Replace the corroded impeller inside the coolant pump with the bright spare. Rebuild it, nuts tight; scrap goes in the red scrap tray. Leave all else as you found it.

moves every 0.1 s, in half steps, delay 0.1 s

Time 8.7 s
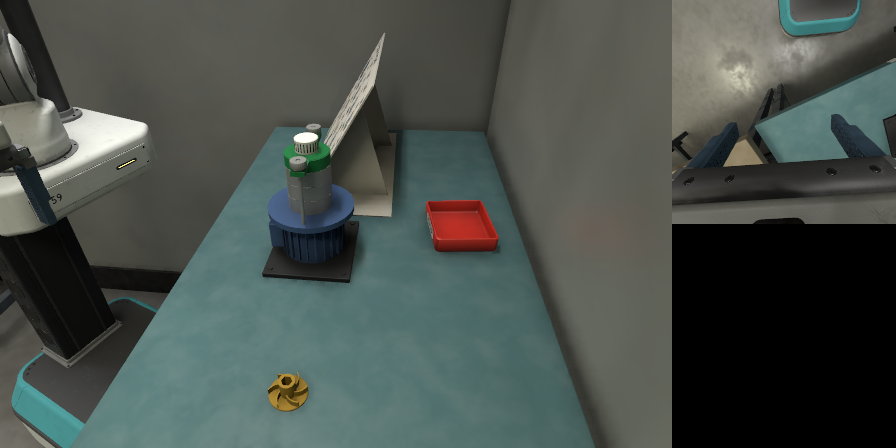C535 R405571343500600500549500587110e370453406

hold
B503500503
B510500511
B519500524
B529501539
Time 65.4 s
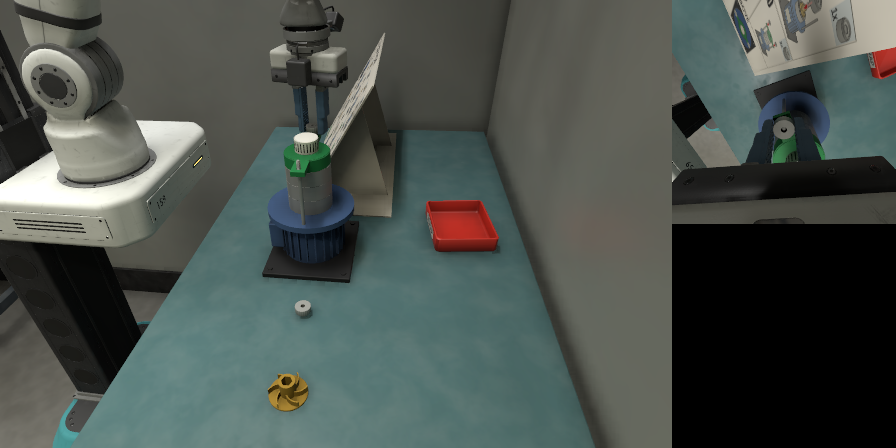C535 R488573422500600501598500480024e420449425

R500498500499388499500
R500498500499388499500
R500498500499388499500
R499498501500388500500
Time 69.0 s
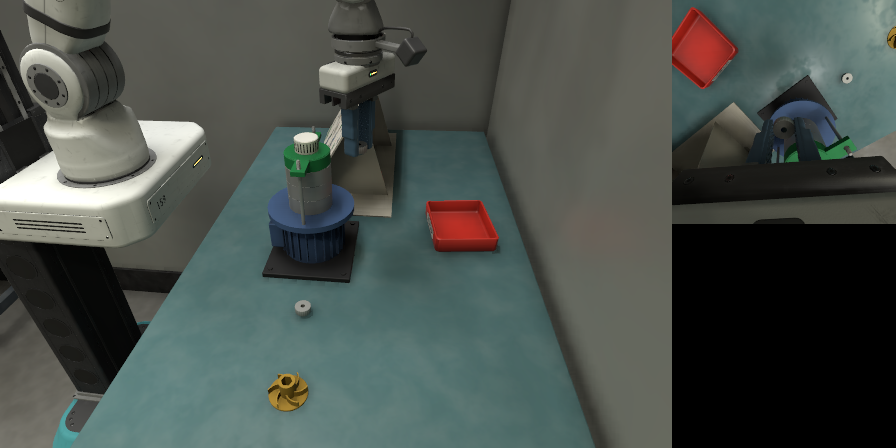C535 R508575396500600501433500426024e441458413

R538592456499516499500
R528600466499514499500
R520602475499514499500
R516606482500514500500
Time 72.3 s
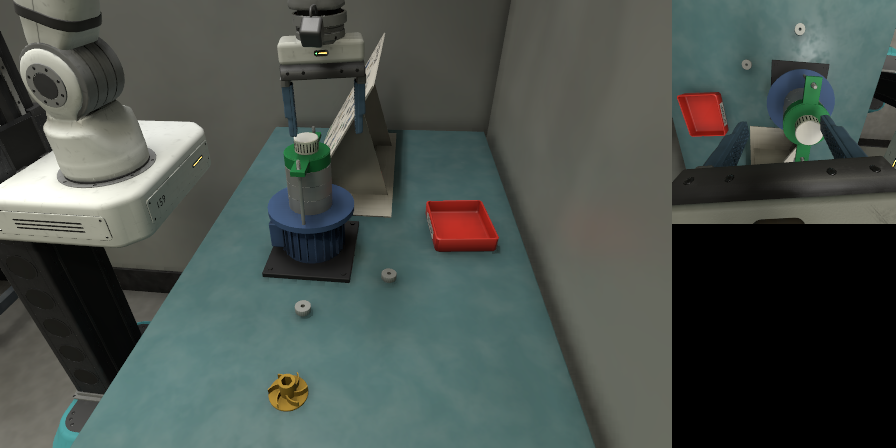C535 R490566403501600500400501504085e419449420

R467566524501522501500
R486564509501514501500
R496546502
R499522499
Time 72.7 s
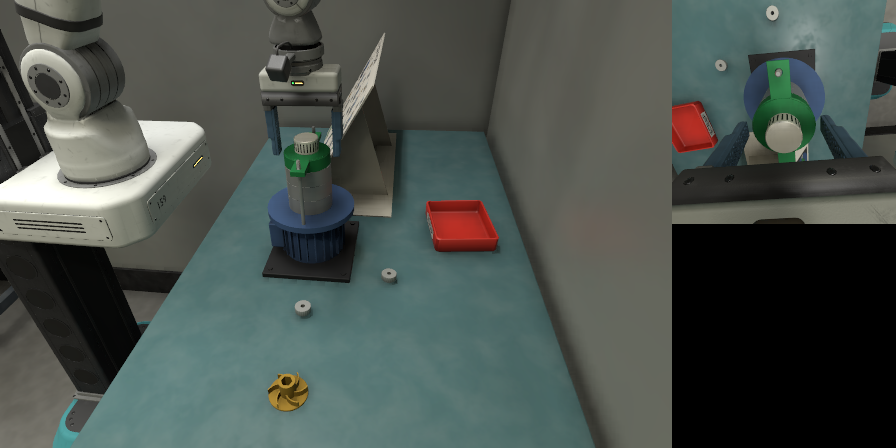C535 R485577406500600500401500515085e423450420

R500508500
hold
R500500500500500500460
R500498500500500500460
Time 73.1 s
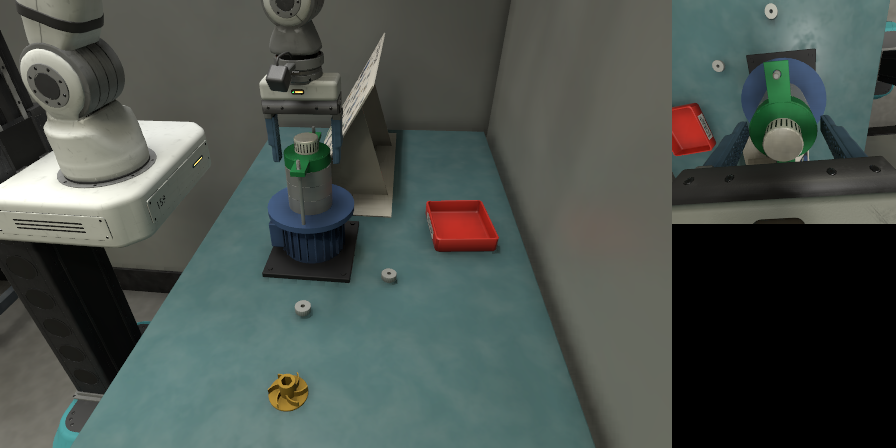C535 R485578407500600500401500515085e424451419

R500498500500500500460
R500500500500500500460
R500500500500500500490
R500500500500500500490
R500500500500500500490
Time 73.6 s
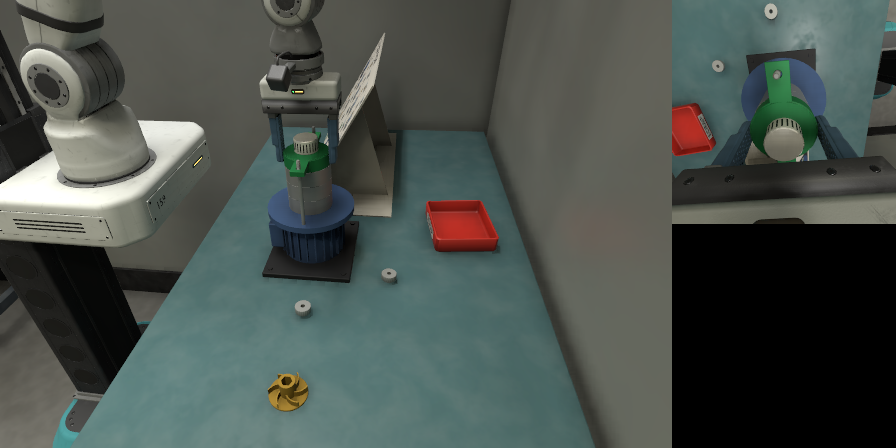C535 R485578406500600500401500515073e424451419

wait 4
R500468500
R500438497
R505422483500506500500
R511432464500514500500
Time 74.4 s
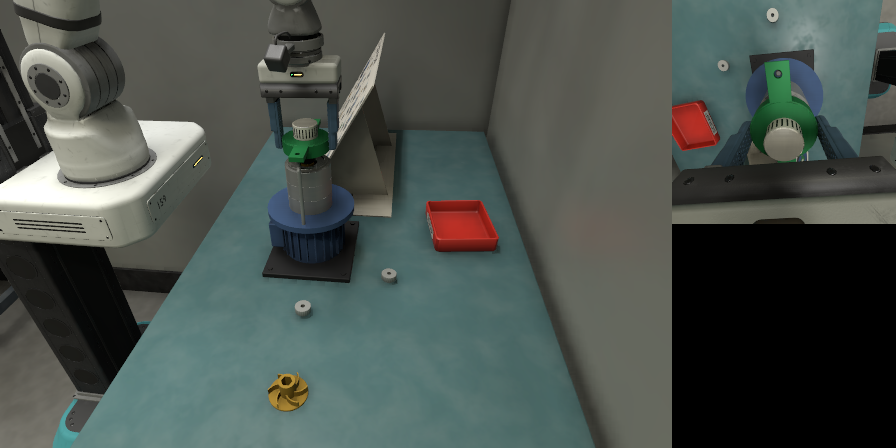C535 R486568405500600500401500516073e417449421

R527458435500518500500
R534486412500520500500
R539516401499520501500
R538540402499518501500
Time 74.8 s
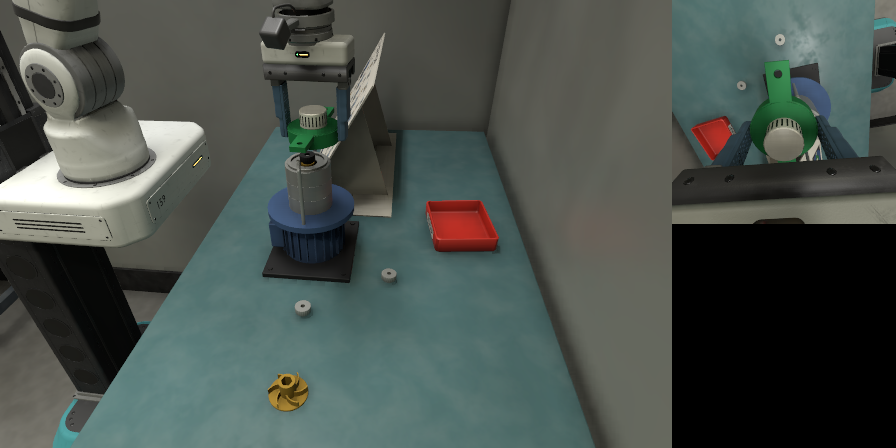C535 R492564389500600501404500529073e422450415

R534560412497518500500
R530576422499518499500
R524590435499518499500
R522598447499518499500
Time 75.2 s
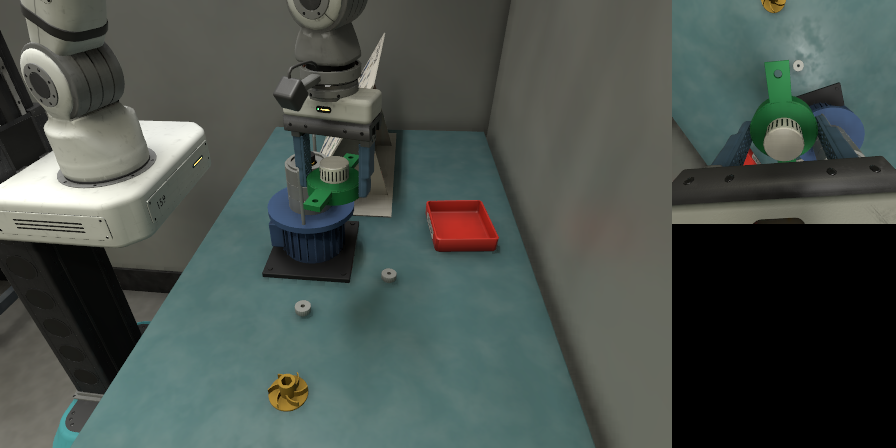C535 R498579373500600501409500541073e436458404

R515604460499518499500
R513610471499520499500
R508614480500520500500
R506612487500518500500
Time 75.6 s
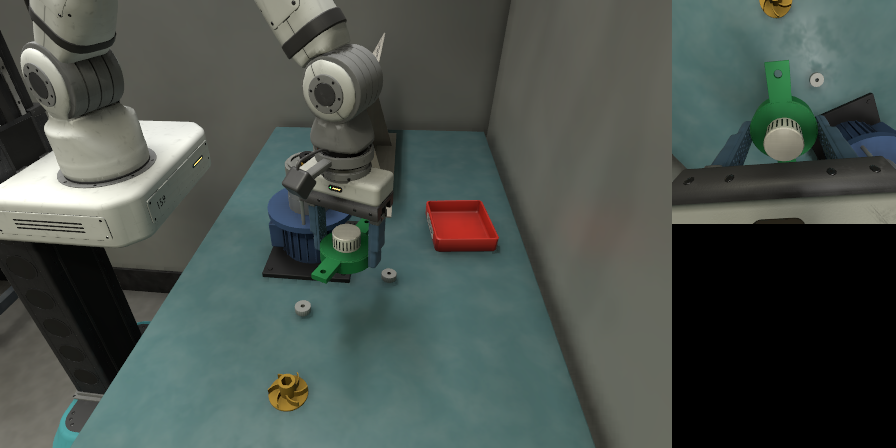C535 R500601366500600500415500553073e450469394

R504606493499516499500
R501596496499516499500
R500572500
R500546500
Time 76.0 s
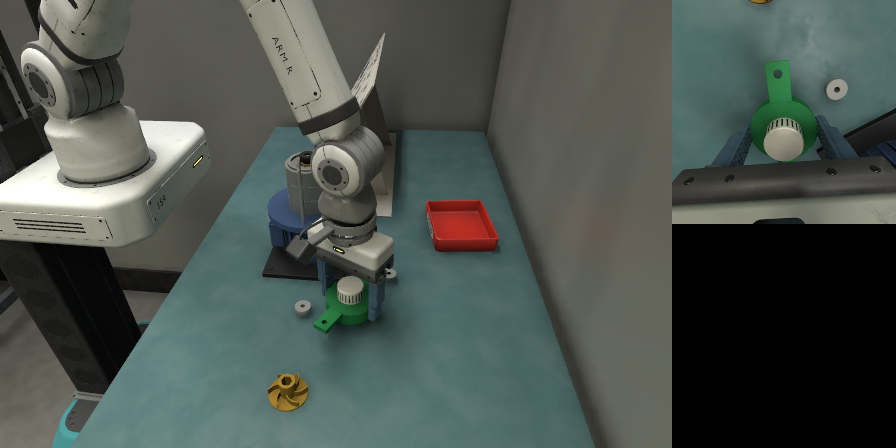C535 R501621365500600500421500562073e461481388

R500520500
hold
hold
R499504501500500500512
hold
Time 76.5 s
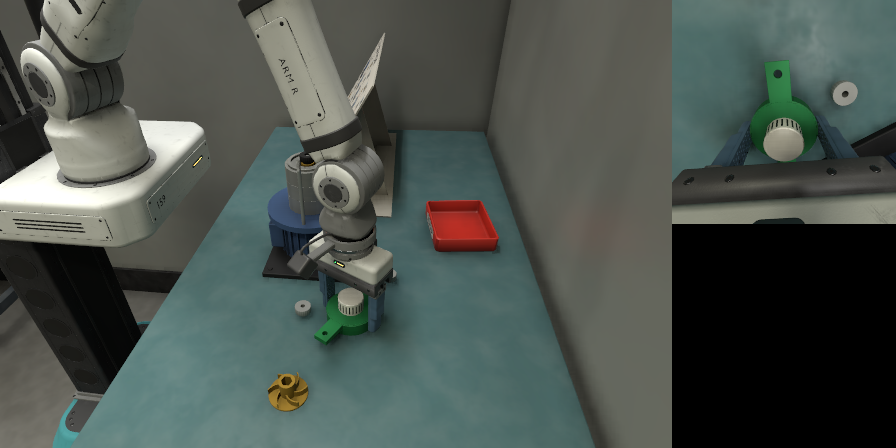C535 R501623365500600500421500562073e462483387

hold
hold
R500498500
hold
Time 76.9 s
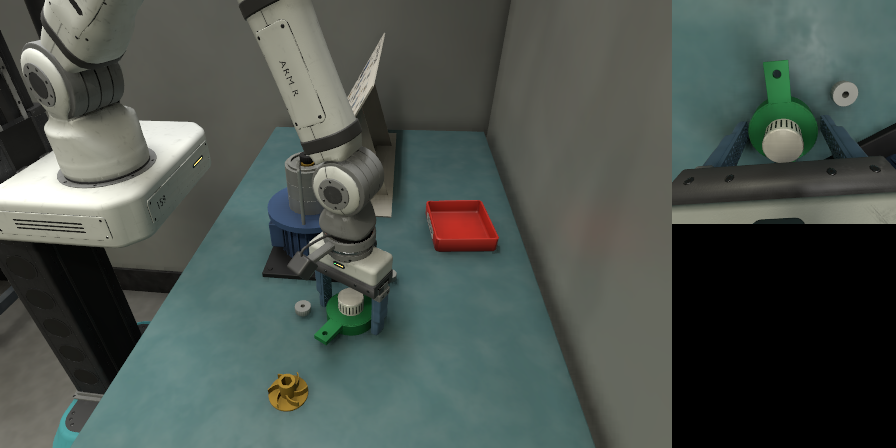C535 R501623365500600500421500562085e462483387

R500482500500502500500
R500452500500504500500
R497420503500512500500
R495398509500526500500
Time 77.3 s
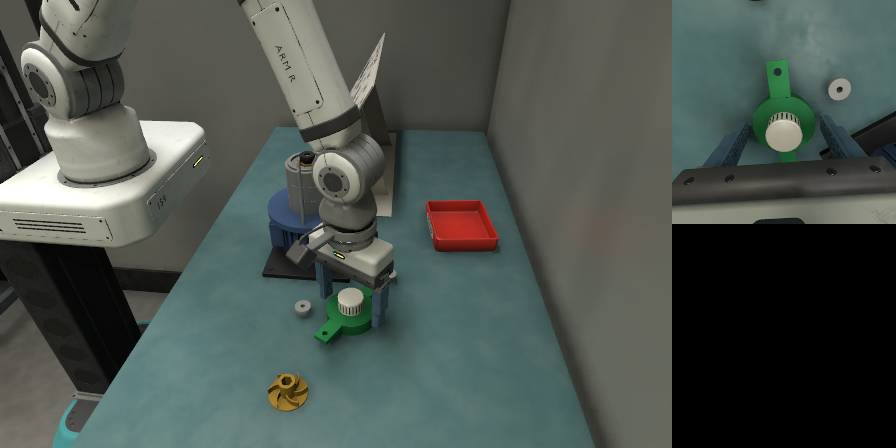C535 R501615365500600500424500565085e458477390

R492390517500536500460
R489390527500538500460
R485398540500538500460
R480404552500540500460
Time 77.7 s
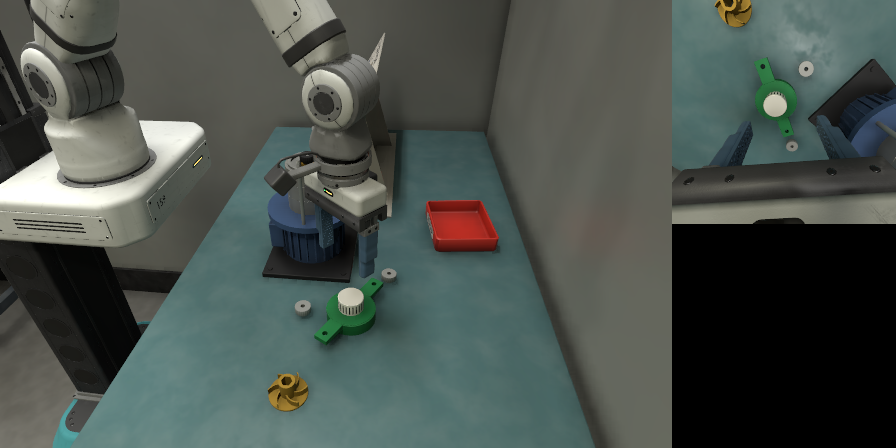C535 R499593370500600499443501582068e445464399

R473412565501540501464
R471420576501540501500
R467432584501538501500
R464442589503538500500
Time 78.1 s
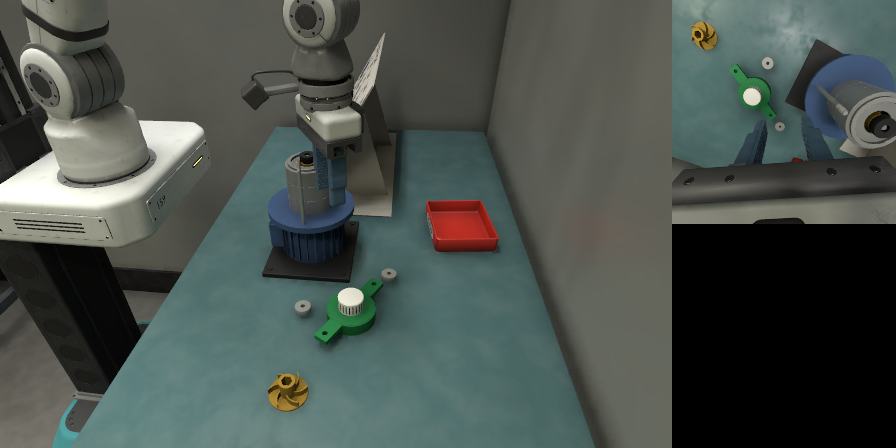C535 R493576385500600499469501595032e430454411

R463456594503538500500
R463472597500540500500
R470496581501536501500
R481522550501532501500
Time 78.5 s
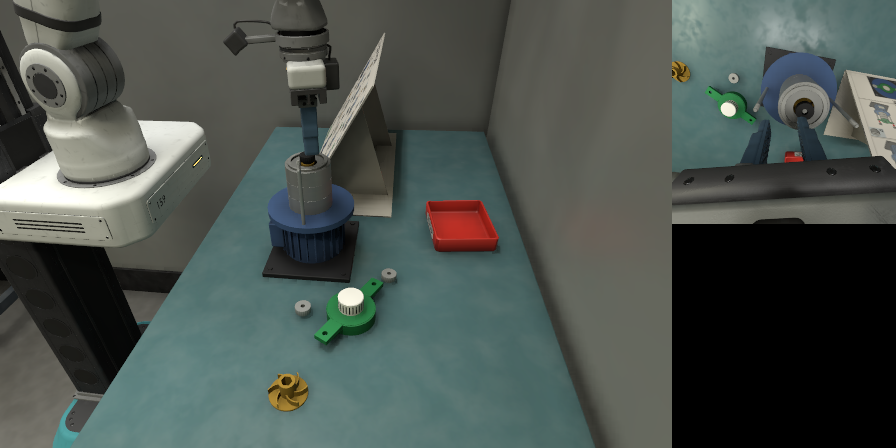C535 R486570404500600499495501600032e419449420

R492540520501522501500
R499542507
R500530503
R500512500501500499500
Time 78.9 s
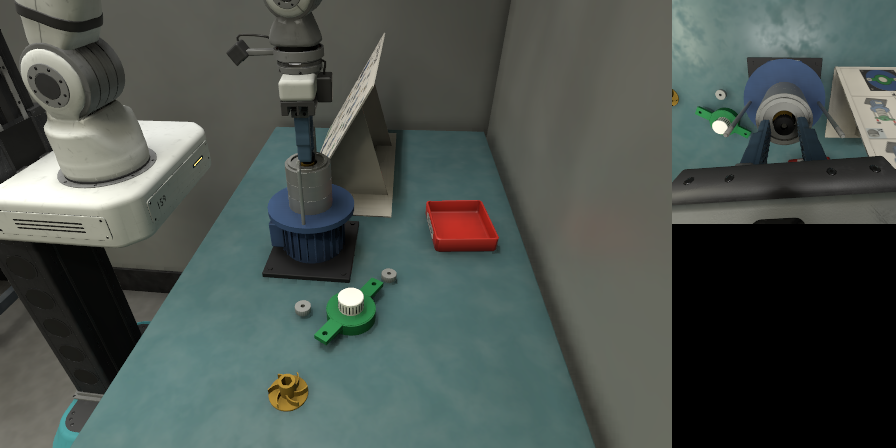C535 R485577406500600500505500600032e423450420

hold
hold
R500500500500500500469
hold
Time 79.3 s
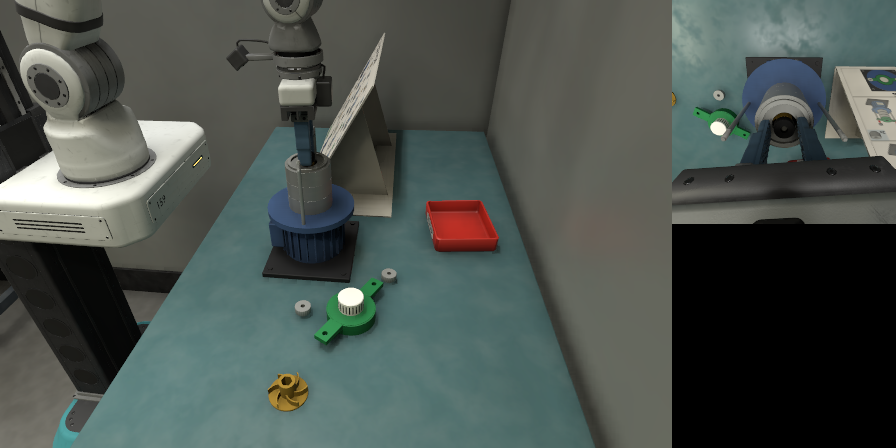C535 R485578406500600500505500600032e423450420

hold
hold
hold
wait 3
R500500500500456500500
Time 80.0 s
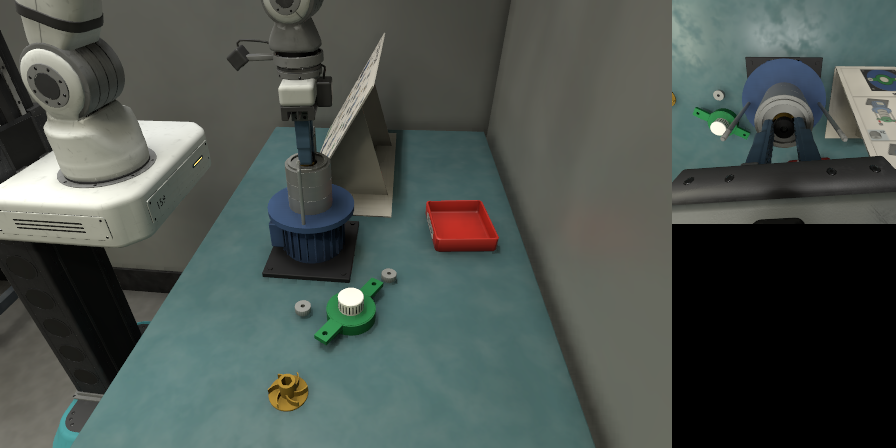C535 R485578406500600500505500600024e423450420

R500500500500412500500
R500500500500390500500
R500500500500390500500
R500500500500390500500
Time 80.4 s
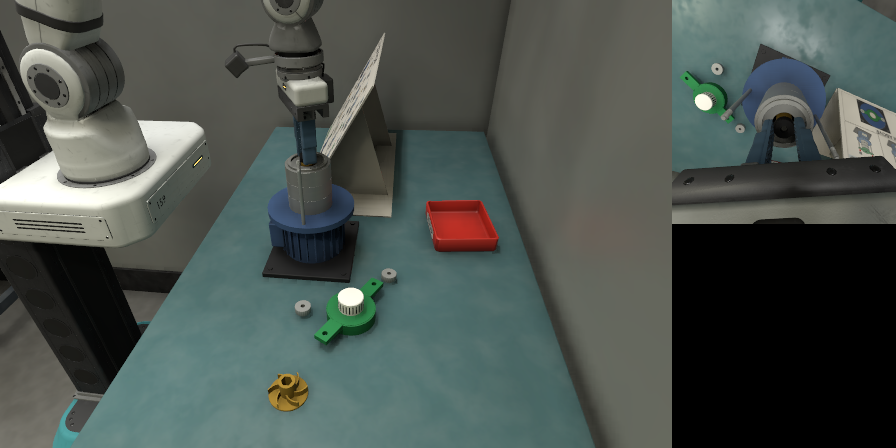C535 R485578406500600500449500586024e423451420

R499500501499388499500
R499500501499388499500
R499500501499388499500
R499500501500388500500
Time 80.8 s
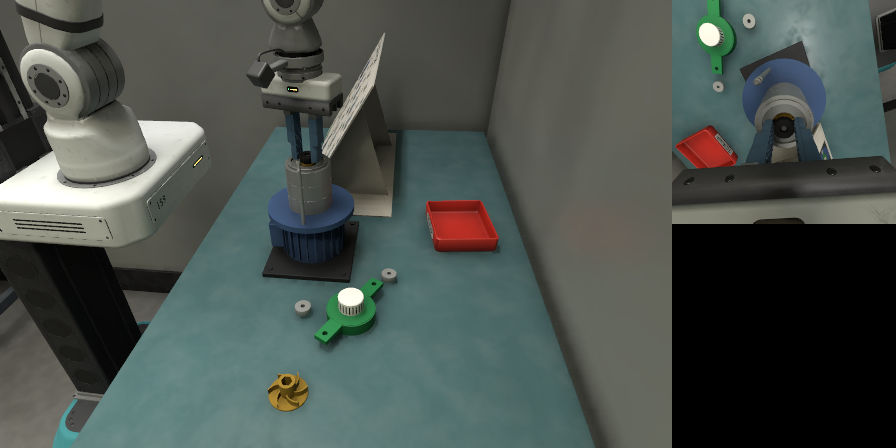C535 R485578406500600500403500525024e423451420

R499500501500388500500
R499500501499390499500
R499500501499390499500
R496500502500388500500
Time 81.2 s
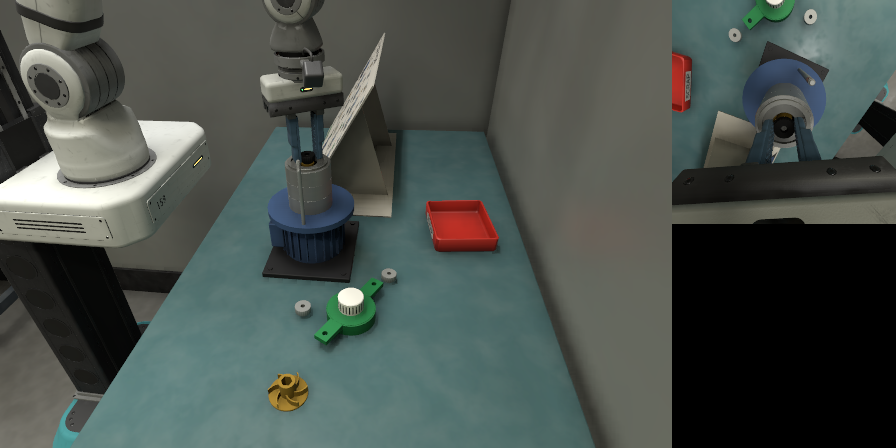C535 R486577406500600500414500449024e423450420

R496500502500396500510
R496500502500432500507
hold
hold
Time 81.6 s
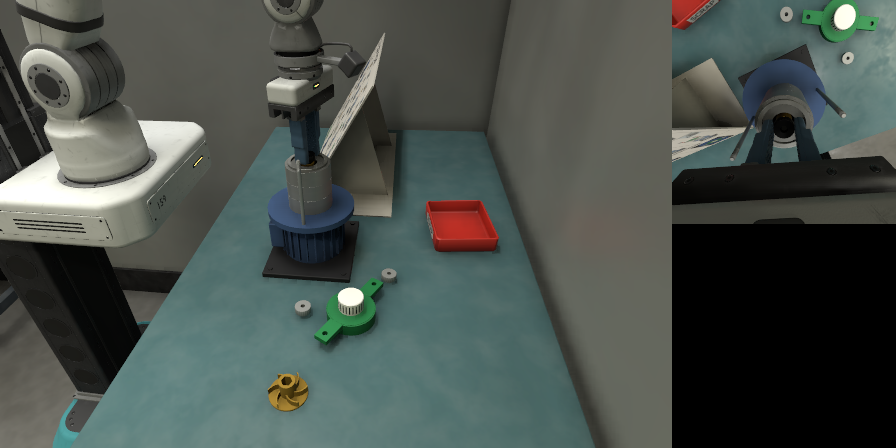C535 R485578406500600500458500409031e423450420

hold
hold
R500500500500546500500
R501500499500592500500
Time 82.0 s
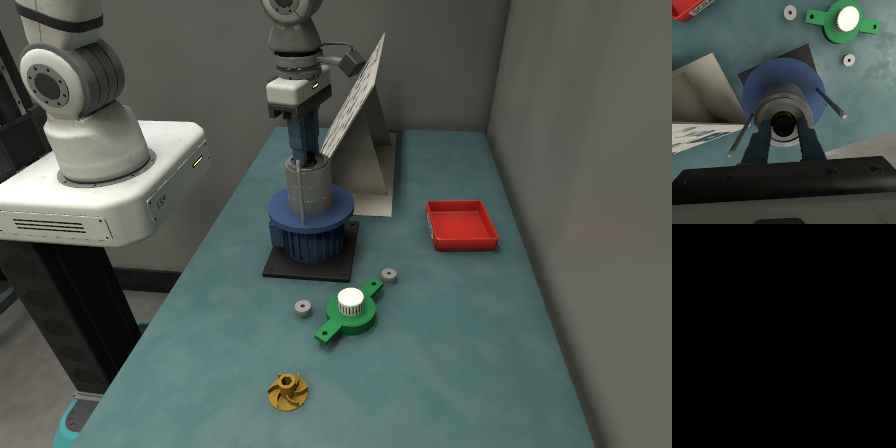C535 R485578406500600500448500414031e423450420

R500500500500616500500
R500500500500618500500
R500498500500618500500
R500498500500616500500
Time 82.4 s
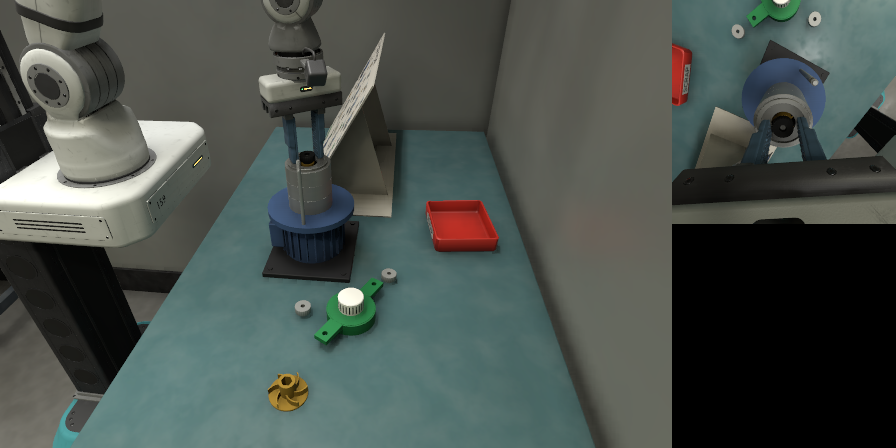C535 R485578406500600500402500480031e423450420

R500500500500616500500
R500500500500618500500
R500500500501618499500
R500500500501618499500
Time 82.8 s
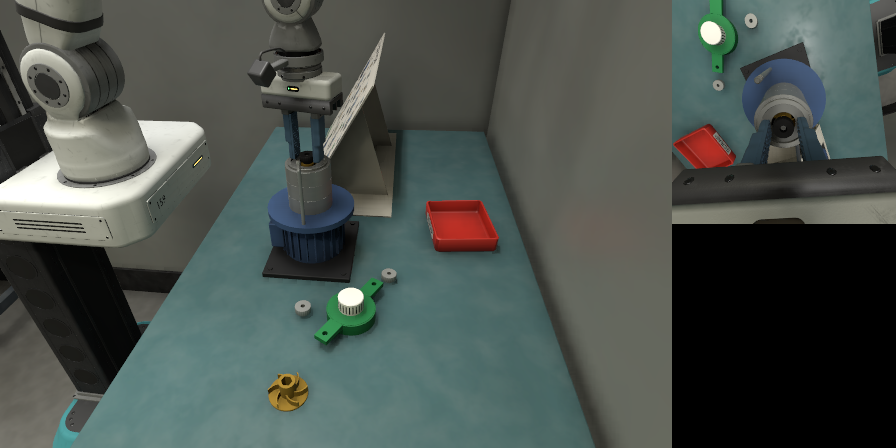C535 R485577406500600500419500559031e423450420

R500500500501618501500
R500500500501618501500
R500500500500618500500
R500500500500618500500
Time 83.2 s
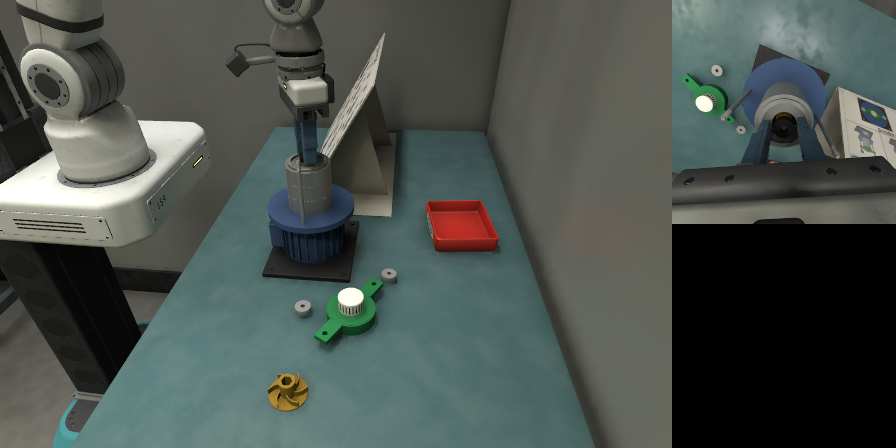C535 R485578406500600500489500599031e423451420

R500500500500616500500
R500500500501616499500
R500498500501618499500
R500498500500618500500
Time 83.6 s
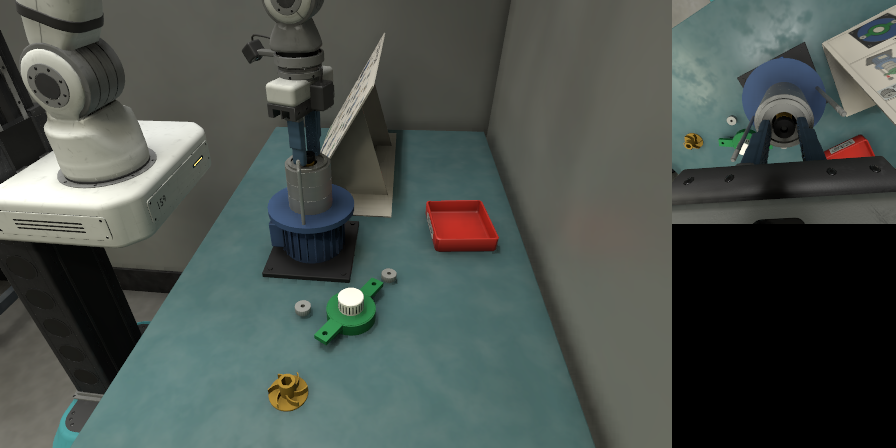C535 R485577406500600500566500575031e423450420

R500500500500618500500
R500500500500618500500
R500500500501618499500
R500500500501616499500
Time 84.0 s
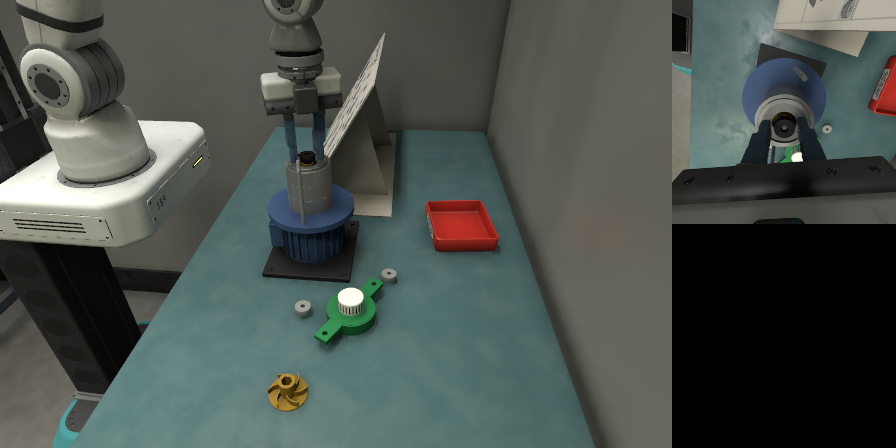C535 R485577406500600500600500501031e423450420

R500500500500616500500
R500498500500618500500
R500500500500618500500
R500500500501610499500
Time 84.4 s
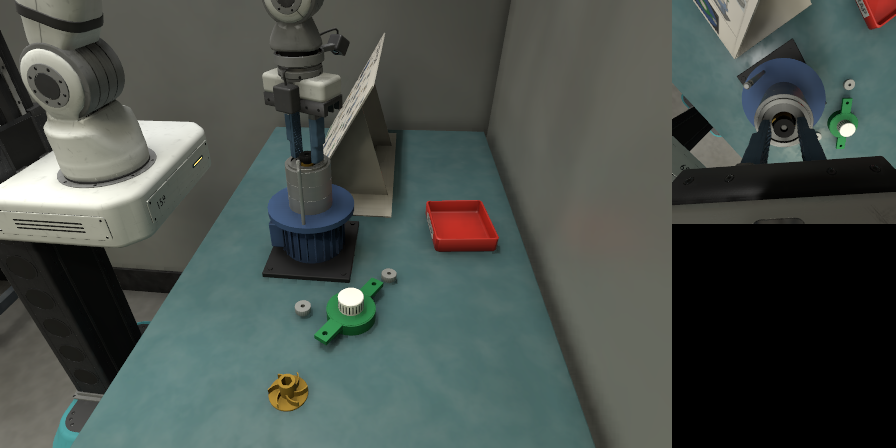C535 R485577406500600500568500427031e423451420

R500500500500572500500
hold
R500500500500504500500
R500500500500500500469
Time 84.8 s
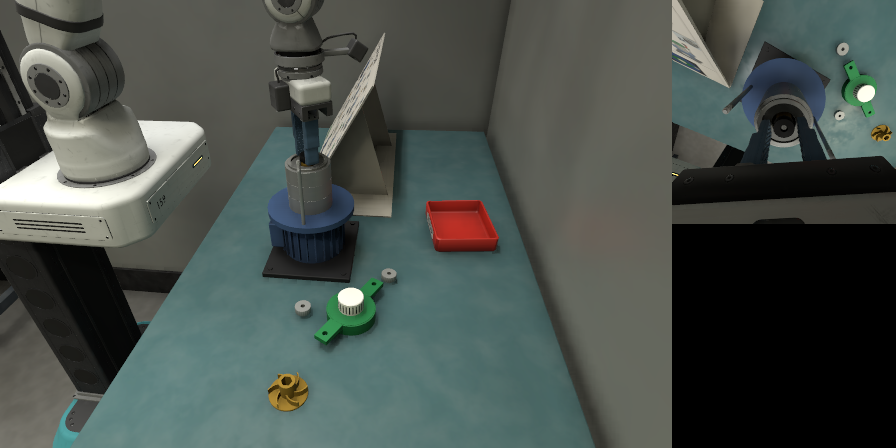C535 R486578406500600500542500409031e423451420

hold
hold
hold
hold
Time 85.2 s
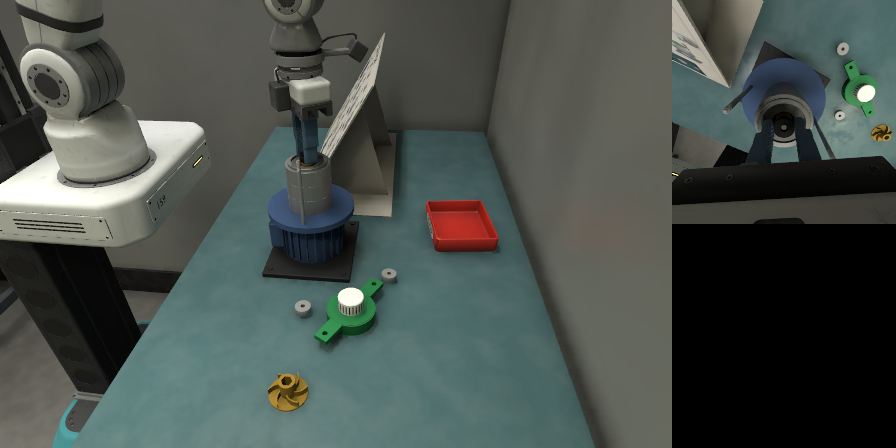C535 R485578406500600500542500409024e424451420

hold
R500500500500454500500
R500500500500406500500
R500500500500384500500
R500500500500384500500
